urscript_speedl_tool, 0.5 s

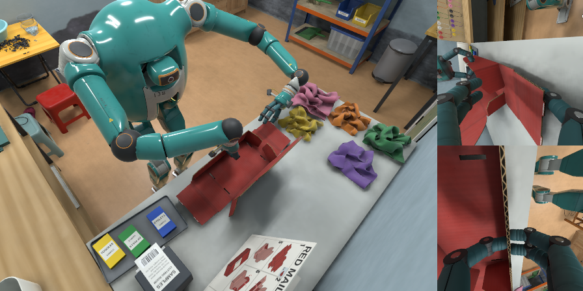R 43 779 579, -2 93 37, -69 -28 67, 0, tips 0 -10 129, 12 5 130, -12 5 130. L 217 783 729, -58 57 -59, 39 82 41, 89, tips 0 54 145, 12 -52 146, -12 -53 147. Base. Camera 1633, 1 79 61, 100 -2 0

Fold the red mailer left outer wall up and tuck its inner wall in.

speedl(in_tool([0.018, 0.006, 0.066, 0.56, 0.00, -0.15]), a=5) # right
rq_move(255) # right
set_thumb([0.000, 0.000, 0.000]) # right
set_index([0.000, 0.000, 0.000]) # right
set_middle([0.000, 0.000, 0.000]) # right
speedl(in_tool([0.000, 0.000, 0.000, 0.00, 0.00, 0.00]), a=5) # left
rq_move(75) # left
set_thumb([0.000, 0.000, 0.000]) # left
set_index([0.000, 0.000, 0.000]) # left
set_middle([0.000, 0.000, 0.000]) # left
set_base([0.000, 0.000, 0.000])
